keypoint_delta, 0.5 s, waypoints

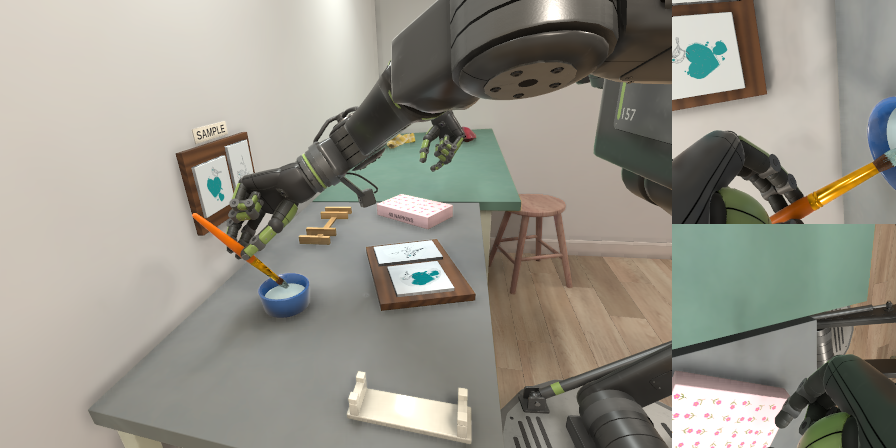R 207 222 889, -59 59 -56, 72 70 -3, 8, tips 15 30 125, 16 63 125, 7 44 75, -10 40 66, -22 39 59. L -156 214 472, -53 57 -63, 76 0 -64, 8, tips 15 -35 125, 24 -57 125, 7 -58 125, -10 -43 56, -22 -42 51. Base. Camera 341, -4 38 93, 99 11 0

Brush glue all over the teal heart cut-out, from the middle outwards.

R502501500497498501496498501t500500500i500500500m500500500r500500499l500500500 L576473506495501505507501495t502483494i497509496m499507497r500500500l500500500 B500500500
